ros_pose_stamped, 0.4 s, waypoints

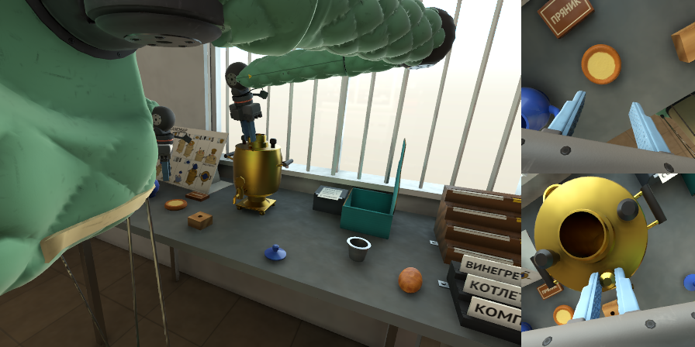R 680 -28 294, 25 -8 -96, -31 -95 0, 19. L 553 256 141, 0 -1 -100, -77 -64 1, 59. Base. Camera -143 -465 437, 87 41 -28, 44 -90 3
right_pose: {position: {x: 0.6798, y: -0.0275, z: 0.2937}, orientation: {x: 0.979, y: -0.155, z: 0.131, w: 0.021}}
right_gripper: {position: 0.0192}
left_pose: {position: {x: 0.5530, y: 0.2562, z: 0.1414}, orientation: {x: 0.906, y: -0.423, z: 0.001, w: 0.004}}
left_gripper: {position: 0.0595}
base: {forward: 0.0000, left: 0.0000, turn_left: 0.000}

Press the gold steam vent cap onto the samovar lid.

right_pose: {position: {x: 0.6803, y: -0.0275, z: 0.2835}, orientation: {x: 0.979, y: -0.155, z: 0.131, w: 0.022}}
right_gripper: {position: 0.0099}
left_pose: {position: {x: 0.5531, y: 0.2563, z: 0.1413}, orientation: {x: 0.906, y: -0.423, z: 0.001, w: 0.005}}
